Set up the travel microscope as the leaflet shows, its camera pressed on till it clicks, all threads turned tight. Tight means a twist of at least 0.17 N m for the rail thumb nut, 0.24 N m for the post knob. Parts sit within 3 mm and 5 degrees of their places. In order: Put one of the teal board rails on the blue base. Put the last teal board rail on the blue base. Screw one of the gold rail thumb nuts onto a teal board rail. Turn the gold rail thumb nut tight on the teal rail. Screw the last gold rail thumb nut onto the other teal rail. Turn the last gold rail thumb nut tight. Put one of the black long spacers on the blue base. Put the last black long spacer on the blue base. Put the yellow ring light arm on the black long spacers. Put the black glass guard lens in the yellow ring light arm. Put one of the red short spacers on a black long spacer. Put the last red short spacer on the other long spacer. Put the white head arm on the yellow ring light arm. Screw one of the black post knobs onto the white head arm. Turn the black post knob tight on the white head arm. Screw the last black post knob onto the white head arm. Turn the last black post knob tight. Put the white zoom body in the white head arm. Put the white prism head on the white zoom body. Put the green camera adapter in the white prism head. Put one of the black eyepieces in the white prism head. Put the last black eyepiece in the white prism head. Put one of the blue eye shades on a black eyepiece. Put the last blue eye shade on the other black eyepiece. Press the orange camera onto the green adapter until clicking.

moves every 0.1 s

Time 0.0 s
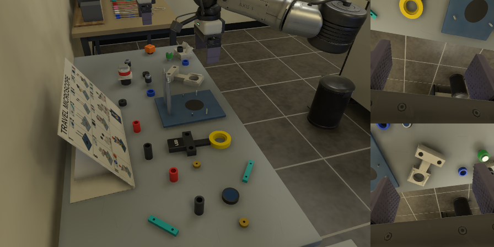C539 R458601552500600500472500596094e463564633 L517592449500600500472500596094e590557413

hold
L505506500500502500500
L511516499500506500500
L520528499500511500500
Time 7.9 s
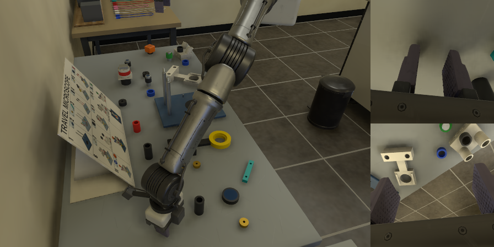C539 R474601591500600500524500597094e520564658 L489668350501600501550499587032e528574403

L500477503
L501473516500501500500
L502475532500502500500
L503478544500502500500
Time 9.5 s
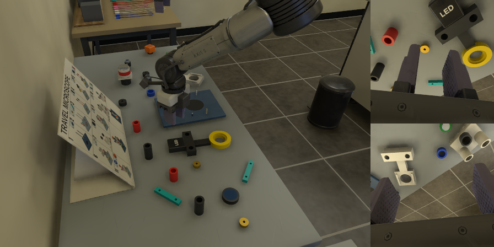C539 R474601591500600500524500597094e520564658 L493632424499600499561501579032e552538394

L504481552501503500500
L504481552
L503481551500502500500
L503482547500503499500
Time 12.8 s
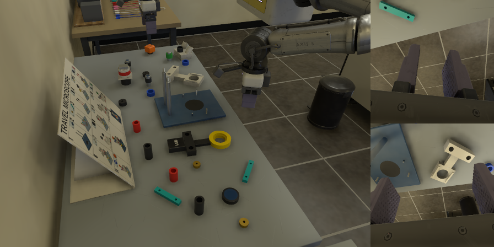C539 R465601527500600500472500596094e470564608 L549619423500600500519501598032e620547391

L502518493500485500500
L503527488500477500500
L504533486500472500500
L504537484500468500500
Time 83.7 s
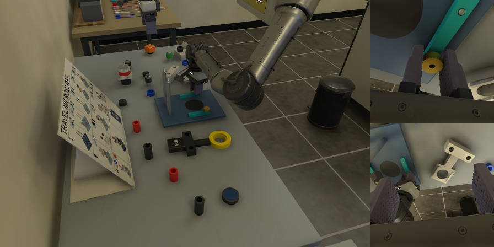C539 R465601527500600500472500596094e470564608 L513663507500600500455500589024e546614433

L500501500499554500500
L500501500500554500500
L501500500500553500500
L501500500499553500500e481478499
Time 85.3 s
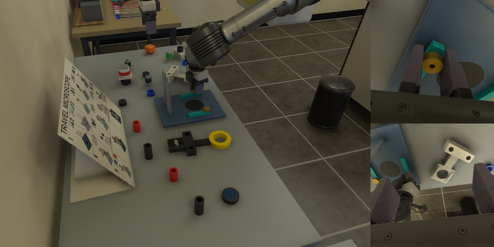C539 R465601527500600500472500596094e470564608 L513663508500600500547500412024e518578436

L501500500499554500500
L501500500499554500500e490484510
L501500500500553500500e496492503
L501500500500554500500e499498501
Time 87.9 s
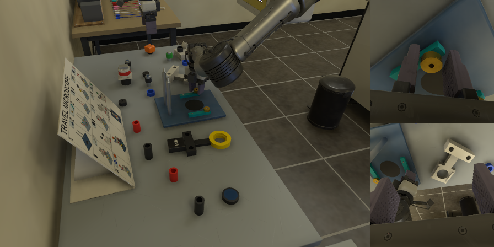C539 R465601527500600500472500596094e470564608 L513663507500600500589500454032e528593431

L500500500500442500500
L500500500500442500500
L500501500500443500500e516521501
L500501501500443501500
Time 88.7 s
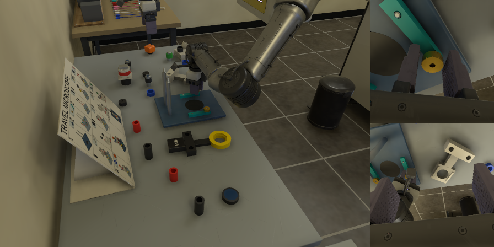C539 R465601527500600500472500596094e470564608 L513663507500600500547500588032e544612432

L500500501500443500500
L500500500500443501500
L500501500500443501500
L500500500500443500500e521520512
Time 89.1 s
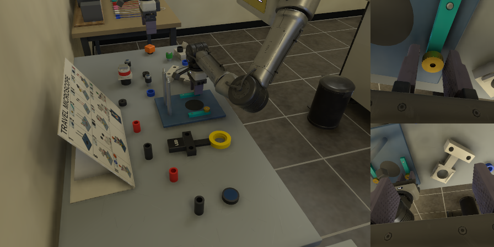C539 R465601527500600500472500596094e470564608 L513663507500600500457500590032e553621436

L500500500500443500500
L500500500500443501500
L501501501500443500500e523520519
L501500501500443500500
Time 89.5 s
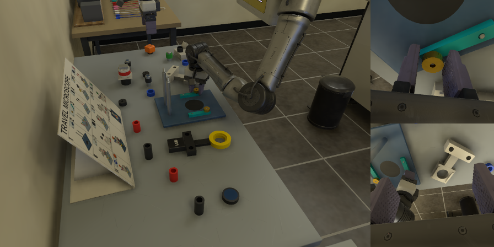C539 R465601527500600500472500596094e470564608 L513663507500600500408500539032e562629443

L499500500499443500500
L500500500499446500500e521517524
L500501500500466500500
L500500500500487501500
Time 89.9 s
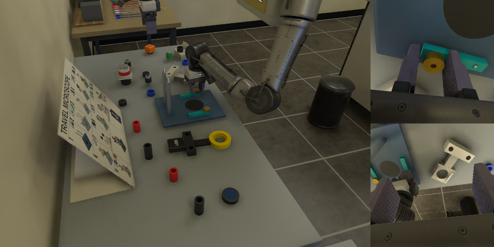C539 R465601527500600500472500596094e470564608 L513663508501600500408501460032e570636452

hold
hold
L500500500500501500488
L500500500
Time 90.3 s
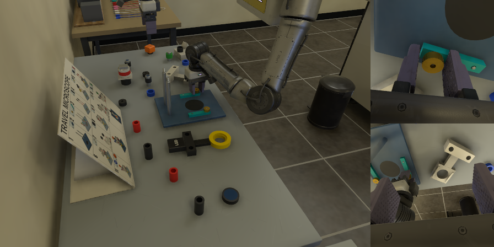C539 R465601527500600500472500596094e470564608 L513663508500600500409500458032e570636452

hold
hold
hold
hold
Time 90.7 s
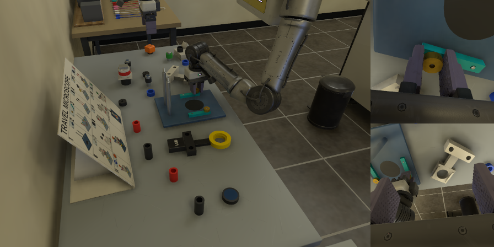C539 R465601527500600500472500596094e470564608 L513663507500600500409500459023e570636452

L500500500500503500500
L500500501500521500500
L500500501500541500500
L500500501500552500500e478483476
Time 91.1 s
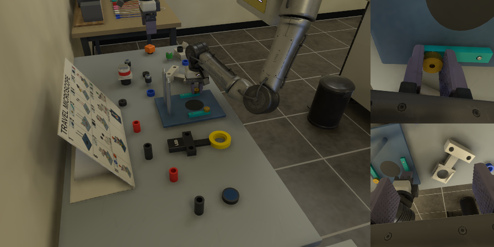C539 R465601527500600500472500596094e470564608 L513663507500600500400500497023e567633449

L501500501500554500500
L501500500500554500500
L501500501500553500500e477480482
L501500500500553500500
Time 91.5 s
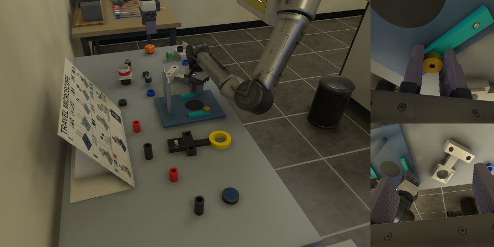C539 R465601527500600500472500596094e470564608 L513663507500600500426500568023e557625439

L501500500500554499500
L501500500500554499500
L501500500500554500500e479479489
L501500500500553500500
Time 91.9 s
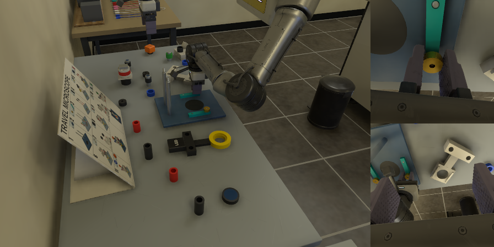C539 R465601527500600500472500596094e470564608 L513663507500600500496500600023e549617434

L501500500500553500500
L501500500499554500500
L501500500499554500500e480478495
L501500500500554500500
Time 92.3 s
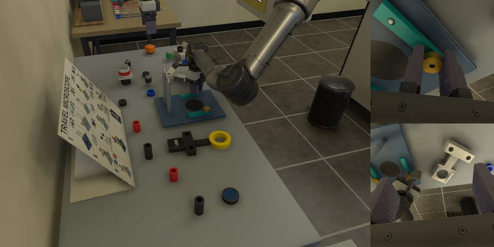C539 R465601527500600500472500596094e470564608 L513663508500600500567500574023e541608431

L501500500500553500500
L501500500500554500500
L501500500500554500500
L501500500499554500500e481477501
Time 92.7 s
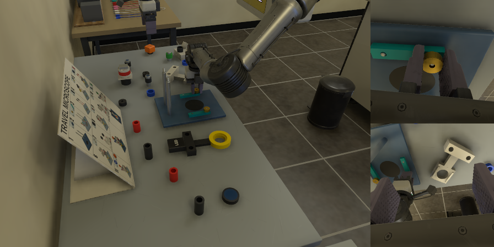C539 R465601527500600500472500596094e470564608 L513663508500600500600500505023e534600430

L501500500499553500500
L501500500500553500500
L501500500500554500500
L501500500500554500500
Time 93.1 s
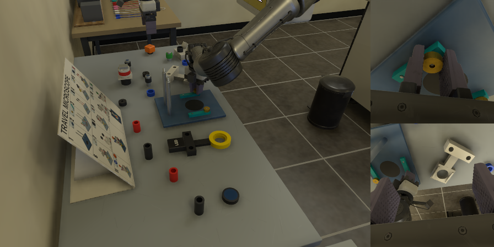C539 R465601527500600500472500596094e470564608 L513663508500600500575500434023e527591431

L500500500499554500500
L500500500499553500500
L500500500500553500500
L500500500500554500500e483475510
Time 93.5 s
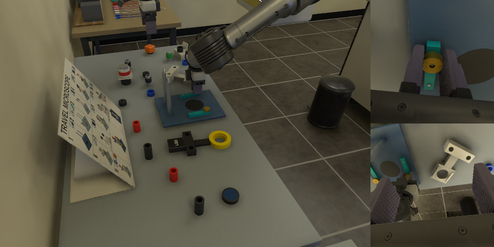C539 R465601527500600500472500596094e470564608 L513663507500600500507500400023e520582434

L500500500500554500500
L500500500500554500500
L500500500500550500500
L500500500499532500500
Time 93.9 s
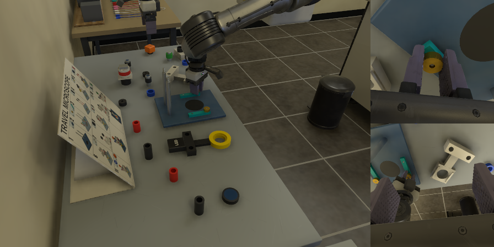C539 R465601527500600500472500596094e470564608 L513664507500600500439500421023e514572439

L500500500500512500500
L500500500500502500500
hold
L500500500500500500509
hold
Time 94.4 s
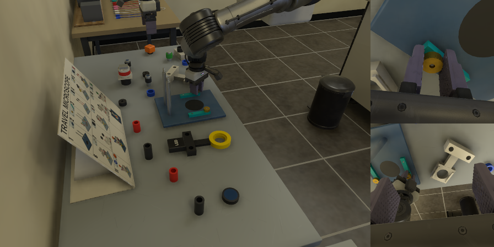C539 R465601527500600500472500596094e470564608 L513664507500600500435500424023e513571440

hold
hold
hold
hold
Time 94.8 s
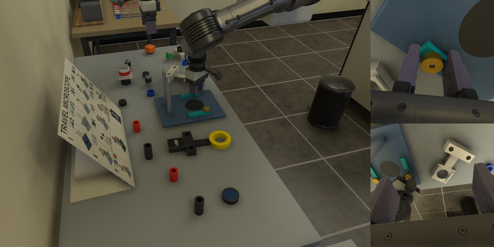C539 R465601527500600500472500596094e470564608 L513664507500600500435500424032e513571440

L500500500500496500500
L500500500500478500500
L501500500500458500500
L501500500500448500500
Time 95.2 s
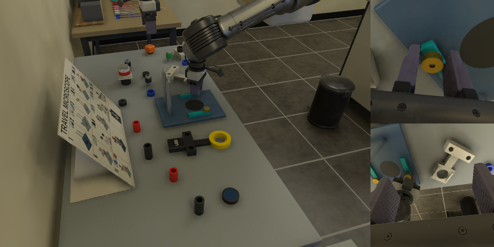C539 R465601527500600500472500596094e470564608 L513663507500600500470500404032e515575438

L500500500500446500500
L499500500500446500500
L500500500500446500500
L501501500500446500500
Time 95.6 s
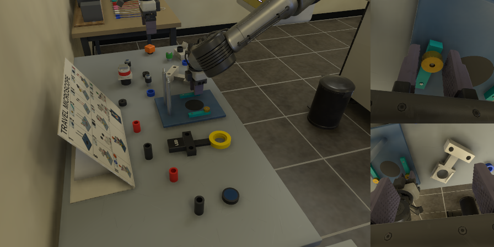C539 R465601527500600500472500596094e470564608 L513663507500600500546500411032e522584433

L501501500500446500500
L500500500500446500500
L499500500500446500500e514519497
L500500500500446500500
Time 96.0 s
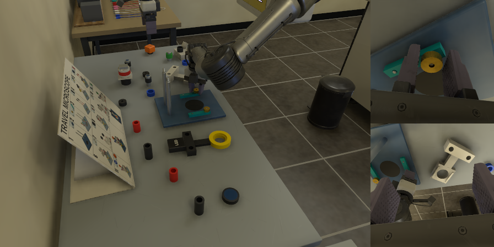C539 R465601527500600500472500596094e470564608 L513663507500600500592500461032e529594431

L500500500499446500500
L500500500500446500500
L500501500500446500500
L500500500500446500500
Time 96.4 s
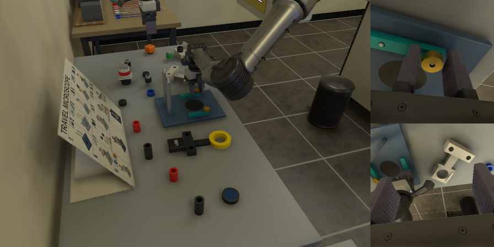C539 R465601527500600500472500596094e470564608 L513663507500600500589500546032e536603430

L500500501500446500500
L500500501500446501500e516519504
L500501500500446500500
L500500499500446500500
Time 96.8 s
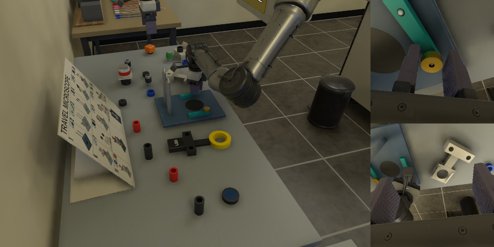C539 R465601527500600500472500596094e470564608 L513663507500600500530500595032e543611432

L500500499499446500500
L501500501499446500500
L500501501500446500500e519519510
L500500500500446501500
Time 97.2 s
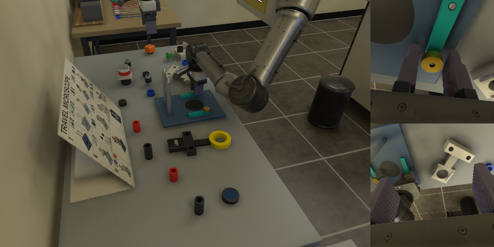C539 R465601527500600500472500596094e470564608 L513663508501600500462500593032e552620436

L500500499500450501500
L500500500500468500500
L500500501500488500500
hold
